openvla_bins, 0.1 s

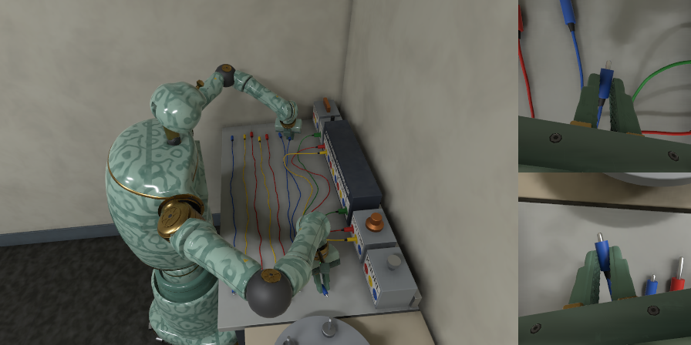R 189 339 976, 20 91 36, -93 29 -22, 12. L 141 -164 1511, 14 41 90, 97 10 -20, 13. Base. Camera 989, -7 -73 -68

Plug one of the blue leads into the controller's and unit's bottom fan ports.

132 119 131 127 112 113 1 134 131 119 130 143 143 0 128 128 128
